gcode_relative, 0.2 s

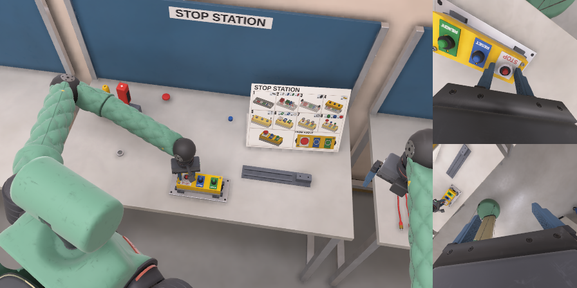R 605 -533 648, 0 0 -100, 0 -100 0, 110. L 566 110 81, 0 0 -100, -67 74 0, 42. Base. Camera 1 -429 1525, 45 31 -84, 59 -80 2

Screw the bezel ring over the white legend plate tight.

T2 G91 G1 X0.2 Y0.8 Z0.2 A0.0 B0.1 C17.2 S19.7
